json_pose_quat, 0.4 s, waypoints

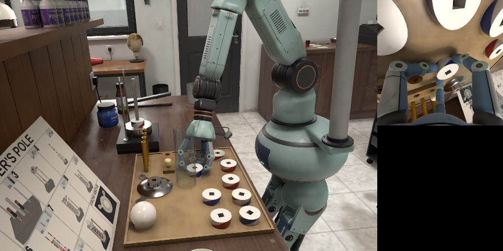R 367 196 20, 20 40 -90, 40 80 44, 41, tips 0 -16 133, 31 17 148, -31 17 148. Base. Camera 454 982 494, -8 -92 -39, -99 10 -3
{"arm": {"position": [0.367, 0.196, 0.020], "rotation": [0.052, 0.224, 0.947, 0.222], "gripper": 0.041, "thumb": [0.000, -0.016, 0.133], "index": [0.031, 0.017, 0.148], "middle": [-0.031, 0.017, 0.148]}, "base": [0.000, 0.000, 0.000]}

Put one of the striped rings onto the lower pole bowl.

{"arm": {"position": [0.374, 0.184, 0.075], "rotation": [0.057, 0.241, 0.944, 0.219], "gripper": 0.026, "thumb": [0.000, -0.015, 0.132], "index": [0.026, 0.015, 0.148], "middle": [-0.025, 0.015, 0.147]}}
